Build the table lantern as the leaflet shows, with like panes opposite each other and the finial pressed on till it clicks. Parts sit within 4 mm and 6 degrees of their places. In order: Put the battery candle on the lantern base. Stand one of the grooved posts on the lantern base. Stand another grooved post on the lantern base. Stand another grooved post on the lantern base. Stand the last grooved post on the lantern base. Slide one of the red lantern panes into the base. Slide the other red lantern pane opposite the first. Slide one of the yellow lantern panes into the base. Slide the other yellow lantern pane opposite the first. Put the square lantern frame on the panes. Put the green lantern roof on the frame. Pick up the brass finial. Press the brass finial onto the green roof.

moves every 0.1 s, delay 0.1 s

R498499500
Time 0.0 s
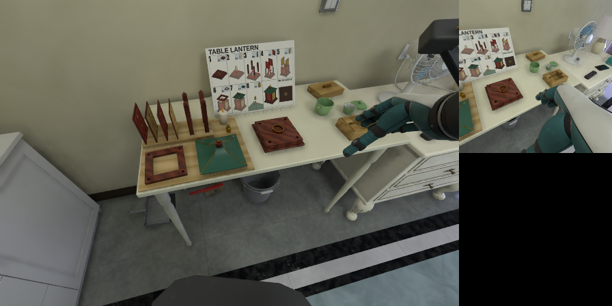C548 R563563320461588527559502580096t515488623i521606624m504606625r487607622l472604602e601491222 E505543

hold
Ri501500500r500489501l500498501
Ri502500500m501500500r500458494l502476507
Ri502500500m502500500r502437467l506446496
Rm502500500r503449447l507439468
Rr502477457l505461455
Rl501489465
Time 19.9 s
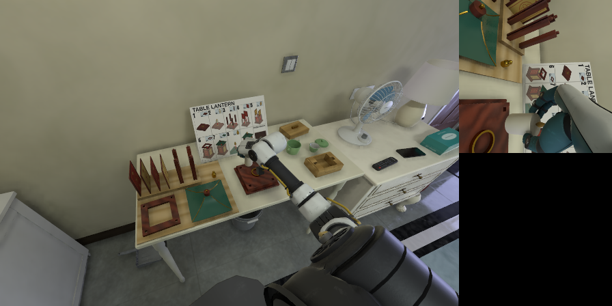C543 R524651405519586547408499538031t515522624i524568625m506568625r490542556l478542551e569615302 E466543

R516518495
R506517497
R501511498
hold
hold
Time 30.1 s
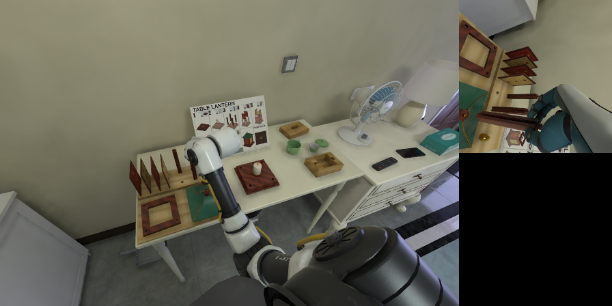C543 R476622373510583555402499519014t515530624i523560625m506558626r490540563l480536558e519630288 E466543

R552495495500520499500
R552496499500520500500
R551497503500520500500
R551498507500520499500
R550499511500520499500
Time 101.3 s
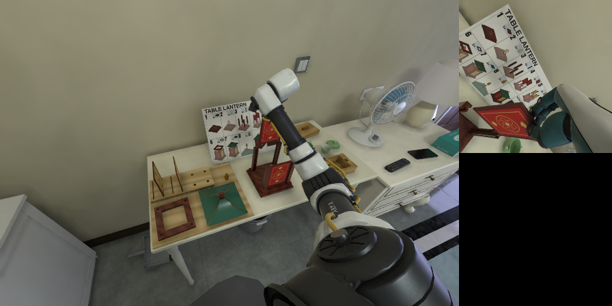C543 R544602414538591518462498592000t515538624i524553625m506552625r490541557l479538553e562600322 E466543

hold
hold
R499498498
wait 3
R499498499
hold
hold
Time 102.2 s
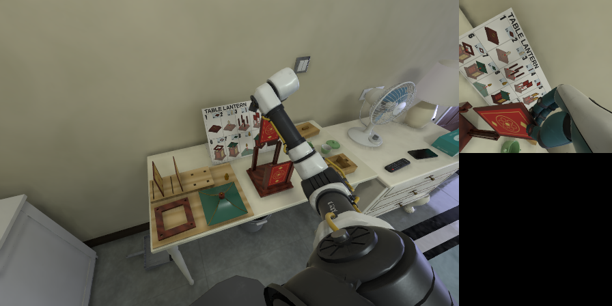C543 R543601414539590519459499591000t515538624i524553625m506552625r490541557l479538553e561600322 E466543

R499498498
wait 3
R500501499499500500500
R500504499
R500506499
R499507499
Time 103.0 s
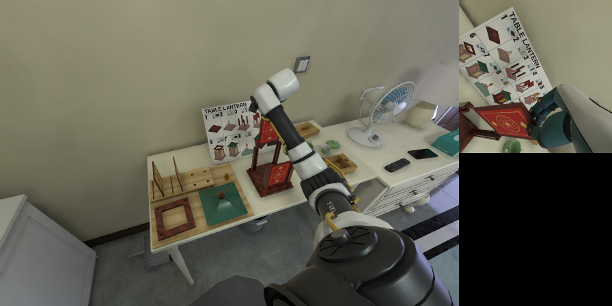C543 R543603414539591518459499591000t515538624i524553625m506552625r490541557l479538553e561600322 E466543

R499507499
R499507498
R500507498
R500506498
hold
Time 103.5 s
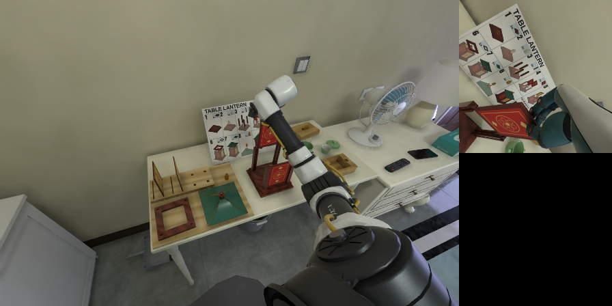C543 R543608414539591518459499591000t515538624i524553625m506552625r490541557l479538553e562602320 E466543

hold
R499498499
hold
hold
R500506498
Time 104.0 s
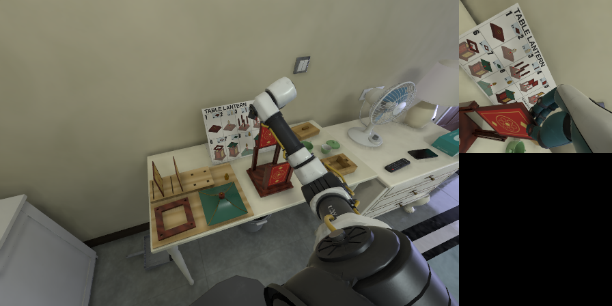C543 R543608414539591518459499591000t515538624i524553625m506552625r490541557l479538553e562602320 E466543

R500515498
R500524499
R499527499
R499531499
R499532499
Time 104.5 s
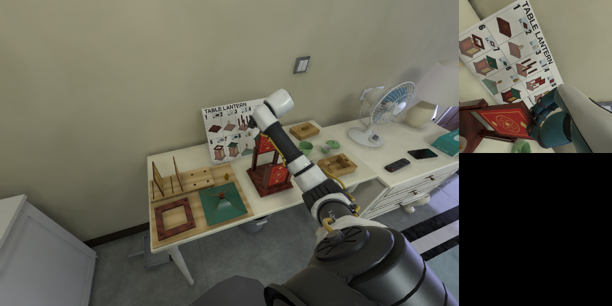C543 R543619414539591518459499591000t515538624i524553625m506552625r490541557l479538553e563606317 E466543

R500532499
R500532498
R499529498
R499526498
R499519499
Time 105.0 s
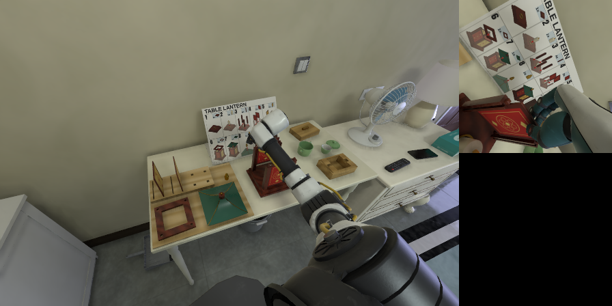C543 R543636414539591518459499591000t515538624i524553625m506552625r490541557l479538553e561611312 E466543

R500513499
R500510499
R499508499
R499504498
hold
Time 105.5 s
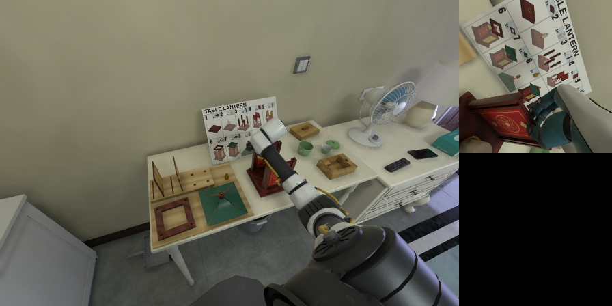C543 R543643414539591518459499591000t515538624i524553625m506552625r490541557l479538553e560614310 E466543

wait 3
Rt501510496i499496498m500494497l500500501
Rt500504499i500499499m500498499
Rt500499500i500501500m500501500l501500500
Rt500497500i500503500m500503500l501500500
Rt500495500i500505500m500505500
Rt500491500i500510501m500513500r500500502l500500503
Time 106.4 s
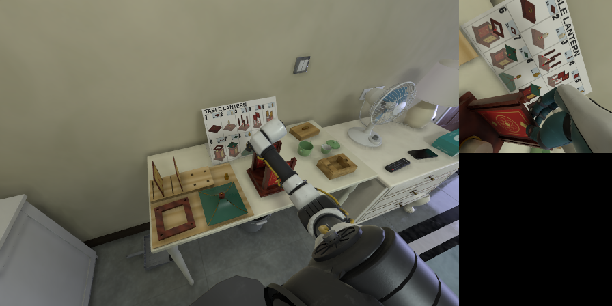C543 R543643414539591518459499591003t515536624i524555625m506553626r490541557l479538553e560614310 E466543

Rt500494500i500508501m500510500r500499506
Rt500497500
Rr500500503l501500502
Rr500500502
Rr500500502l500500502
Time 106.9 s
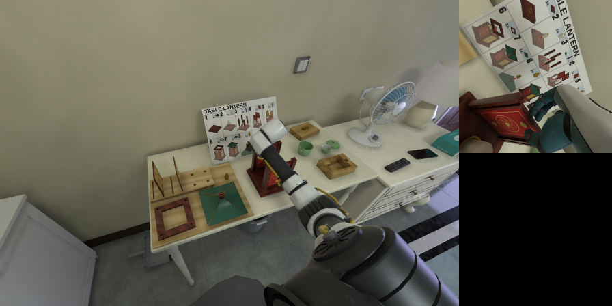C543 R543643414539591518459499591020t515529624i524564626m506565625r490540563l479538557e560614310 E466543

Rr500500502
R499496499r500500502
R499487499l500501501
R499476499
R498466498500498500500
R493461497500496500500
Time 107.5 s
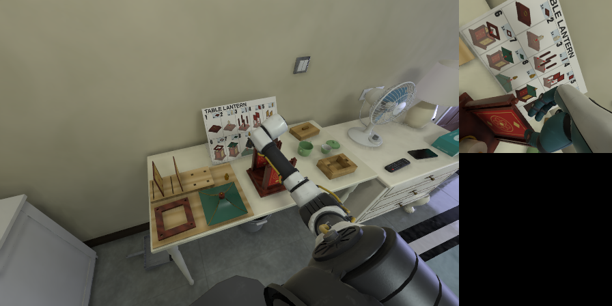C543 R543637414539590518459499591020t515529624i524564626m506565625r490540566l478539559e561613311 E466543

R479465493500492500500
R464475489499488500500
R452483486499484500500
R447488486500483499500
R446491485500482499500
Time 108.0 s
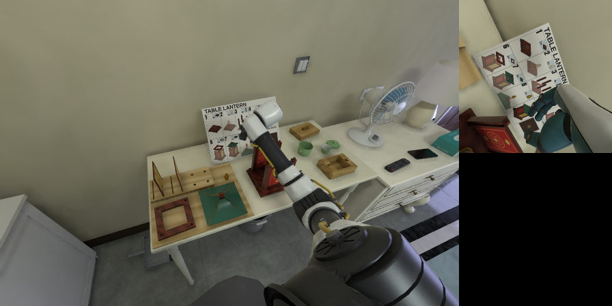C543 R528624410534591525442500582020t515529624i524564626m506565625r490540566l478539559e557612314 E466543

R446493485500481500500
R446495485499481500500
R446497485499481500500
R446498485500482500500
R447499484500482500500
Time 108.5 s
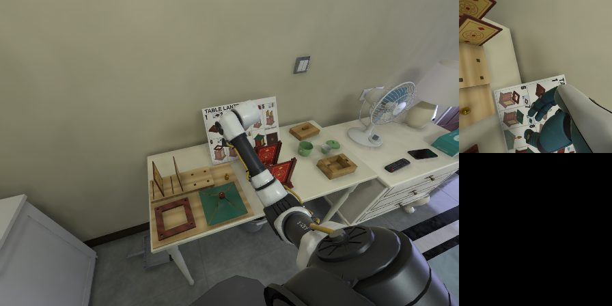C543 R500622404526590534419501558020t515529624i524564626m506565625r490540566l478539559e538617313 E466543

R446499484500482500500
R447500485500482500500
R447501485500481500500
R447502485500481500500
R446502485500482500500
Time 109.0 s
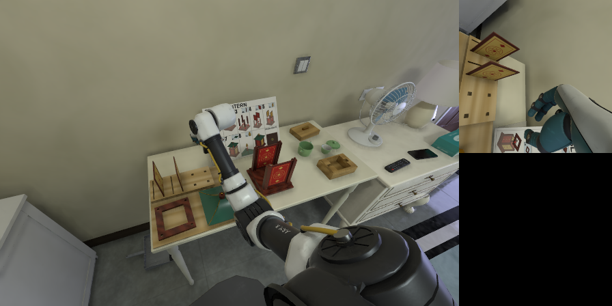C543 R473623397514590541404502529020t515529624i524564626m506565625r490540566l478539559e518617310 E466543

R447503485500482500500
R447505485500481500500
R448506485500482500500
R448508485500482500500
R448509485500482499500
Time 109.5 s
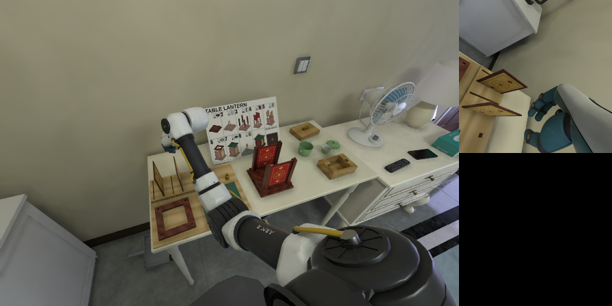C543 R445626390501590543400502497020t515529624i524564626m506565625r490540566l478539559e500612307 E466543

R449513486500482499500
R451516487500483500500
R462524489500486501500
R473529491500490501500
R487533495500495500500
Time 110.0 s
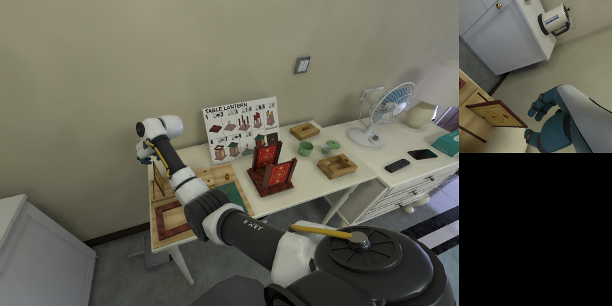C543 R422637384490591541405503469020t515529624i524564626m506565625r490540566l478539559e488603307 E466543

R496530498
R501526498
R501519498
R500510499
hold
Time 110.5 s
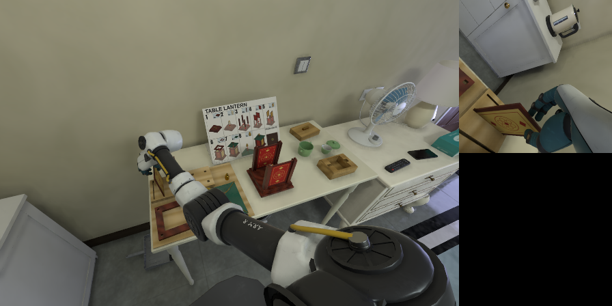C543 R420650383489591541406503467020t515529624i524564626m506565625r490540566l478539559e488602307 E466543

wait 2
R500498498
Rt500505500i500494500m500495500
hold
R500499498i500494500m500495500
Rt500504500i500494500m500495500
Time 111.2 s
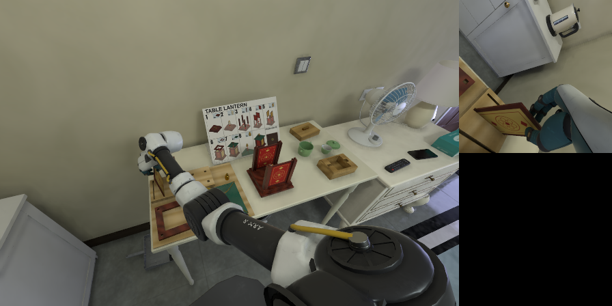C543 R419651383489591541406503467012t515533624i524559626m506560625r490540566l478539559e488602307 E466543

Rt499504500i500494500m500495500
Rt499504500i500494500m500495500
Rt500504500m500494500
Rt500502499i499497499m500499499
Rt501507498i498495498m500498498r500500499l501500499
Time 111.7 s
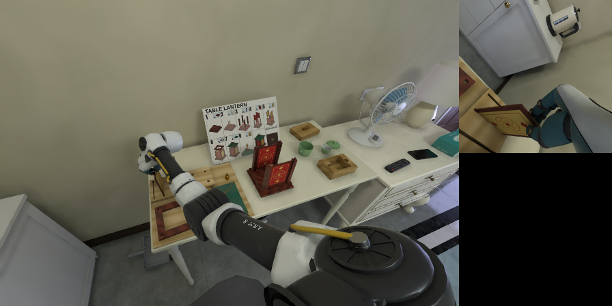C543 R420651383489591541406503467002t515536625i525553626m506553626r490540566l478539559e488602307 E466543

Rt501513495i498493497m500496497r500500497l501500497
Rt502514495
Rt502514495i498492497m500495498r500500497l501500497
Rr500500497l501501498
R500498498i497491497l501501498
Rl501498500
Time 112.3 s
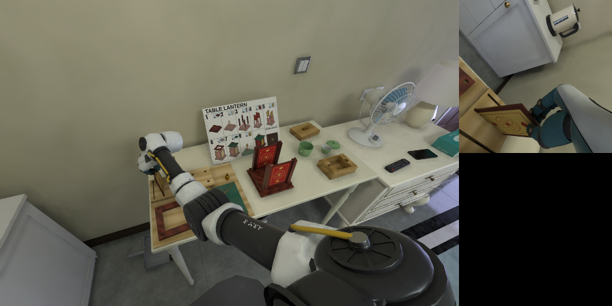C543 R420651383489591541406503467000t515538624i524552626m507553625r490540561l479540555e488602307 E466543

Rl501498500
hold
Rl501499501
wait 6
R500490498
R500481498
R500471499
